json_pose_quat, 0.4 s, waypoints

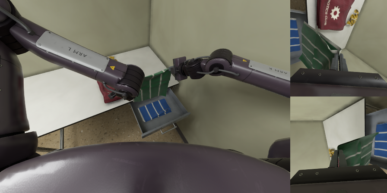R 584 -158 1159, 73 25 -64, -60 -21 -77, 3. L 501 80 1159, 80 7 -59, 51 43 75, 3. Base. Head 0 57. Camera 126 -2 1566, 54 0 -84, 0 -100 0
{"right": {"position": [0.584, -0.158, 1.159], "rotation": [0.346, -0.738, 0.524, -0.247], "gripper": 0.003}, "left": {"position": [0.501, 0.080, 1.159], "rotation": [0.366, 0.463, 0.762, 0.267], "gripper": 0.003}, "base": [0.000, 0.000, 0.000], "head": [0.001, 1.001]}

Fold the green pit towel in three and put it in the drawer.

{"right": {"position": [0.586, -0.166, 1.145], "rotation": [0.358, -0.761, 0.490, -0.231], "gripper": 0.005}, "left": {"position": [0.479, 0.067, 1.145], "rotation": [0.378, 0.412, 0.790, 0.251], "gripper": 0.006}, "base": [0.000, -0.001, -0.001]}
